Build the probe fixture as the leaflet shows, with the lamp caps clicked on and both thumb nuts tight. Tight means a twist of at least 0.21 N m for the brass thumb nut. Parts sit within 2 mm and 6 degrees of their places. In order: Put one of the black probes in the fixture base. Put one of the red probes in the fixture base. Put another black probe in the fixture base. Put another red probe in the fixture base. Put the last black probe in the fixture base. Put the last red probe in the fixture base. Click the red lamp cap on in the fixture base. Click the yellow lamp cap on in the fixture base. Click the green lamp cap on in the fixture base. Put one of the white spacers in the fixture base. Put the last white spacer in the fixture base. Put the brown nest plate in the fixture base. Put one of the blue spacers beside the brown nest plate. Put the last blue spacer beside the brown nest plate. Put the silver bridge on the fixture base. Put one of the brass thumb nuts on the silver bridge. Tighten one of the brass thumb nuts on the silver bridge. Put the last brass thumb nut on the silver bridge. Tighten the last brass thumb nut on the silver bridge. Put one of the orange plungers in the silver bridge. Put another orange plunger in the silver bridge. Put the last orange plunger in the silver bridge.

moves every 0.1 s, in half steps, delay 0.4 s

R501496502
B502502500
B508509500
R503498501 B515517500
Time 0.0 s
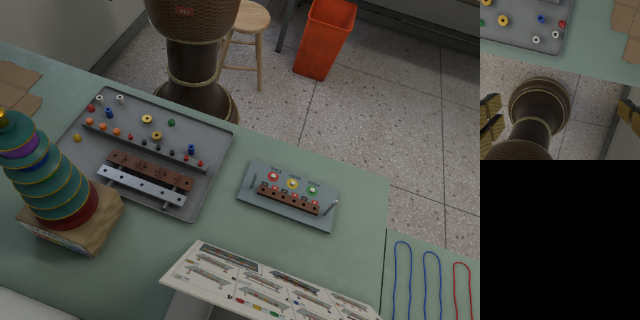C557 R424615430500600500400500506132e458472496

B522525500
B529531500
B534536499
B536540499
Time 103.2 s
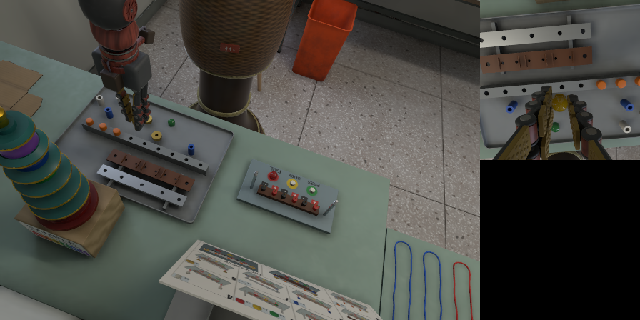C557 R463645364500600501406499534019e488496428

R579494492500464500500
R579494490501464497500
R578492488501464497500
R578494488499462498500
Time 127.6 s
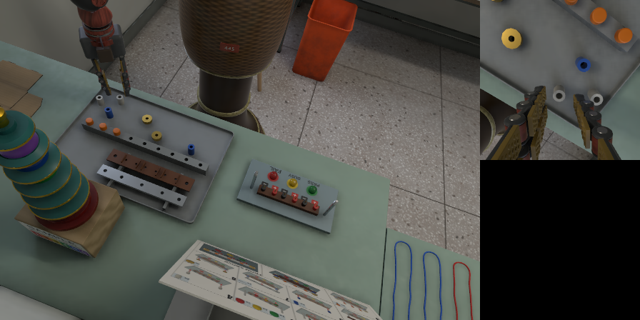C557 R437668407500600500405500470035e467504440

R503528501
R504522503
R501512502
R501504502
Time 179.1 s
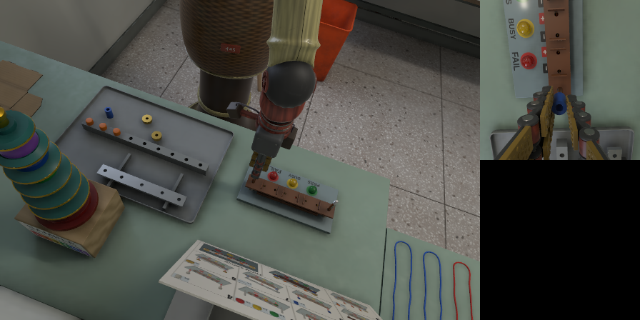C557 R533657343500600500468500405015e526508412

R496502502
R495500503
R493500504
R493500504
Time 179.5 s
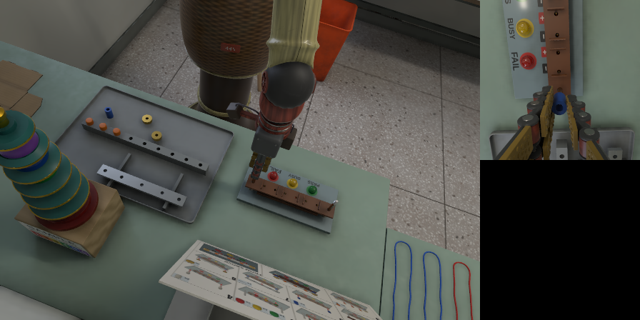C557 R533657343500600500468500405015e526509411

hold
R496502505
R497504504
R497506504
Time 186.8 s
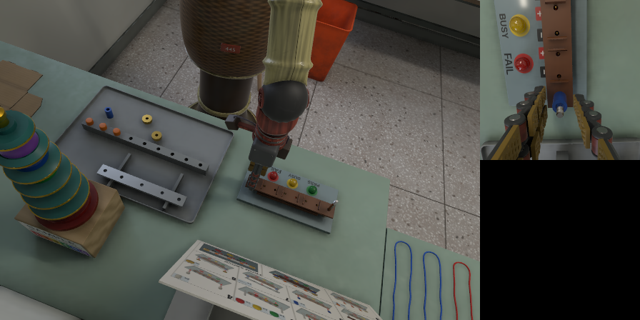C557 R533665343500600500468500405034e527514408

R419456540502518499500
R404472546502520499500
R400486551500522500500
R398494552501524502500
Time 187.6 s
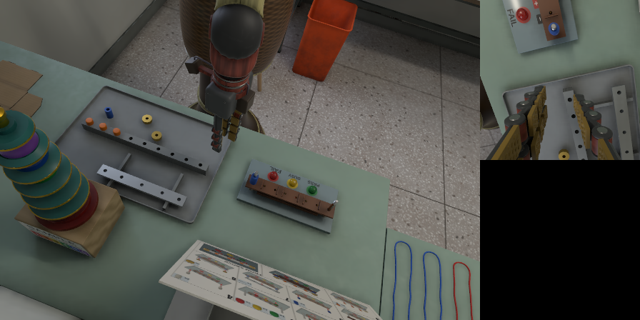C557 R506644357501600500446500416035e511495424

R398506551501526502500
R398506551501526502500
R398508551501526502500
R398510551501526502500
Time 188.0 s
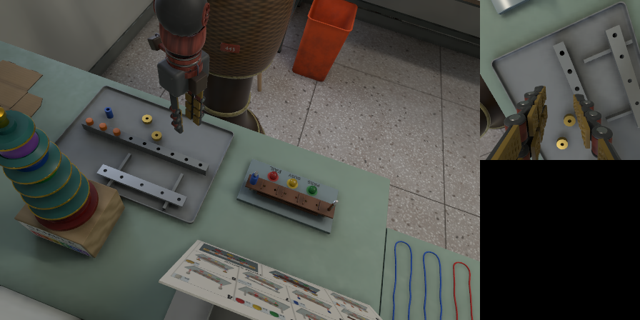C557 R484646368501600500431500427035e500493429

R401514552501524502500
R403518551501524502500
R405526550502524504500
R407536547502522504500
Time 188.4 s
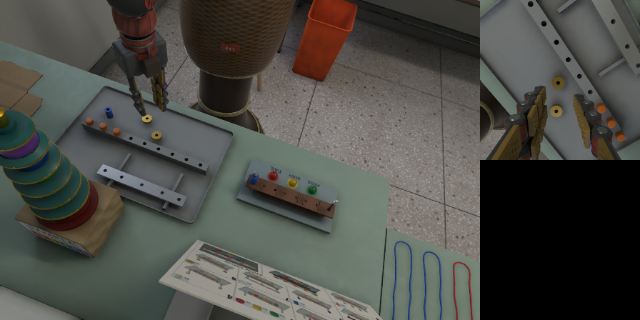C557 R462648379501600500418501442035e488493434

R421550539501518502500
R442562531501516502500
R466558518499510503500
R489546508499506503500
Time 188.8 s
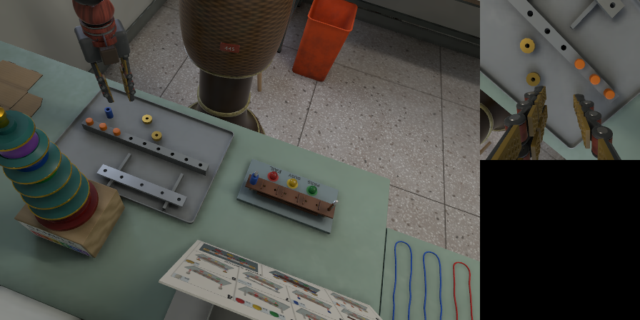C557 R443653389501600500410501456034e478496437

R502528504
hold
hold
hold
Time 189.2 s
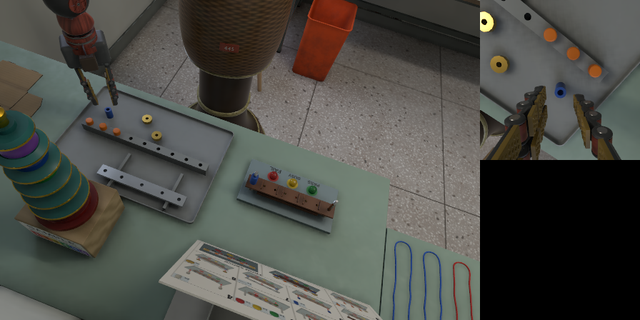C557 R432665394501600500406501465034e467505436

R500508500
R499522498
R502532499
R503532501
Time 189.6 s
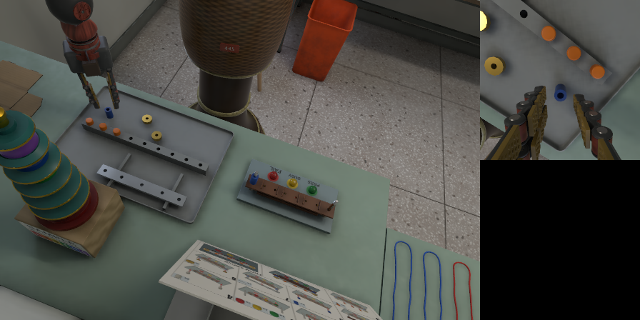C557 R433668395500600500406501466034e466508434

R504526503
R501516502
R502506504
hold
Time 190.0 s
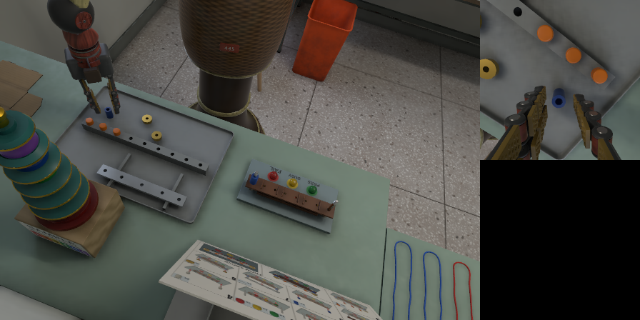C557 R432674394501600500406501466034e464511433

hold
hold
R503498501
R504498500
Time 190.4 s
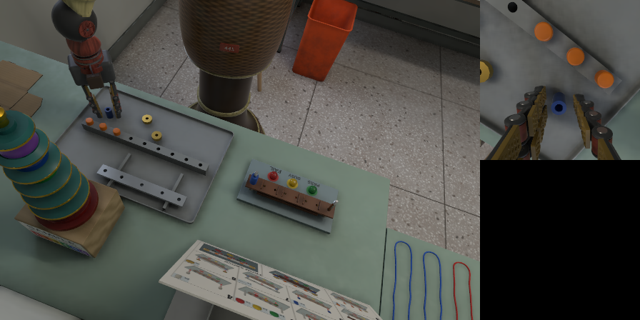C557 R432677394500600500406500465034e463515431

hold
hold
hold
R502496504500500500466
hold
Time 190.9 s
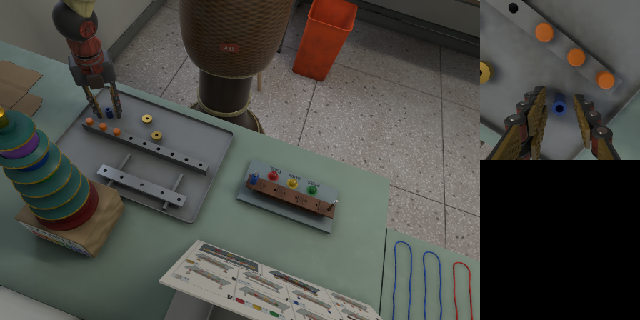C557 R433677394500600500406500465034e463515431

hold
hold
hold
hold
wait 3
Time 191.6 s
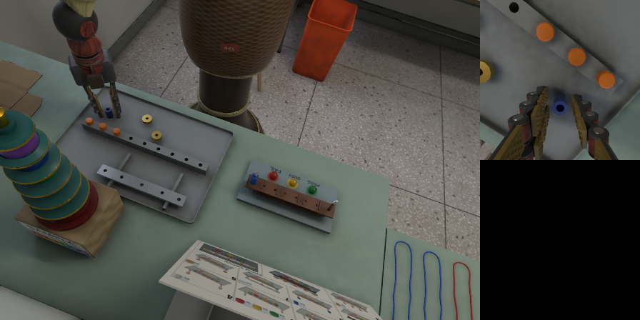C557 R433677394500600500406501465026e463515431

hold
hold
hold
R503474501
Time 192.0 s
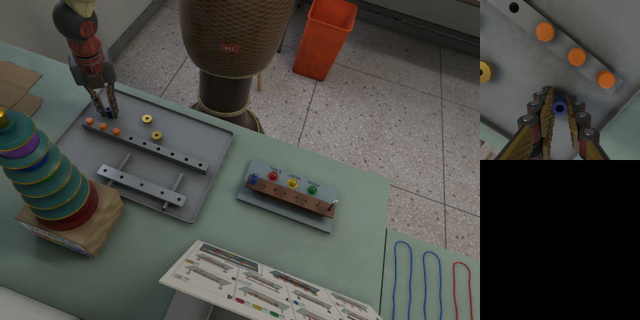C557 R433677394500600500406501465015e463515431

R503450501
R506424499500498500500
R516410496500494500500
R537408485500490500500
R561420474502488499500
R582436466502486499500
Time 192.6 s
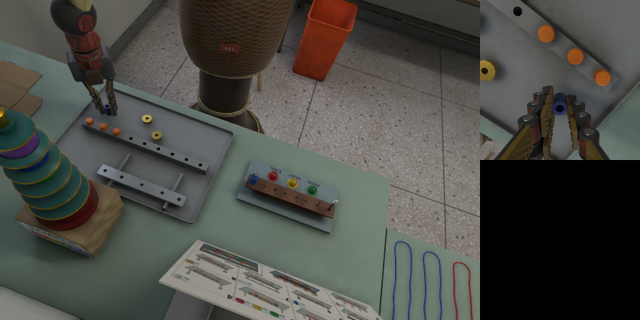C557 R433671394500600500406500465015e466508434

R592450460502486499500
R597464458500484500500
R600472458499484498500
R603478459501484497500
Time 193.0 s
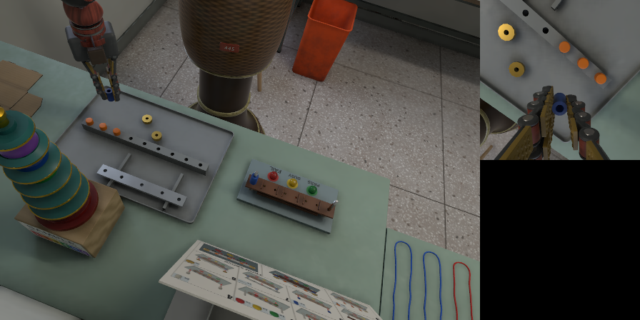C557 R440654391500600500409500459015e475498437

R604482457499484498500
R604488457499482498500
R605490458499482498500
R604492456499482498500
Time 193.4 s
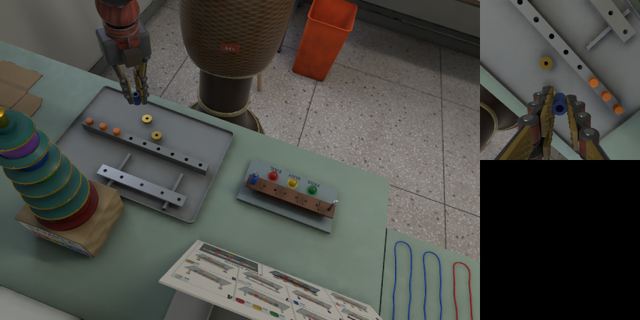C557 R460646381499600500414499449015e488492436

R604492457498482496500
R604494457500482496500
R604494457501480497500
R604494457499480498500
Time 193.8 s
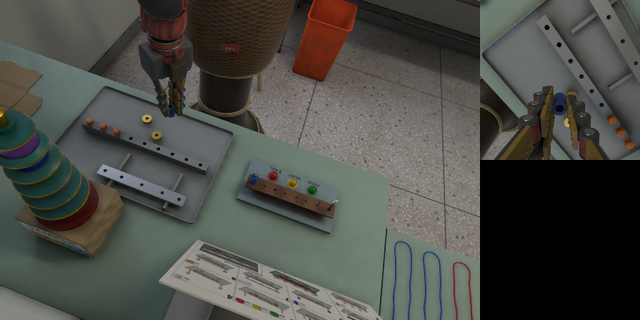C557 R482644371499600501421499439015e500491432

R602494457499482498500
R601494456499482498500
R601494456499482498500
R602494457498482496500
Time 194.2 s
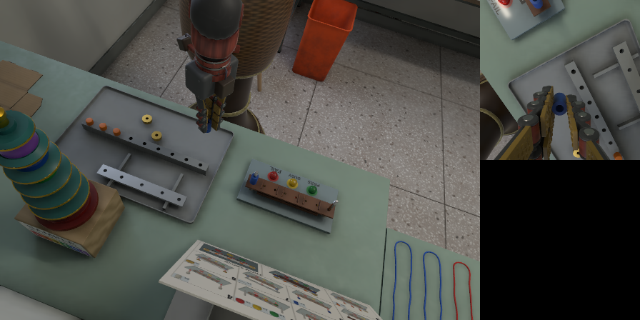C557 R505642361499600501430500428015e512492427

R601492456498482496500
R600494458499482498500
R600494458499482498500
R601496456499484498500
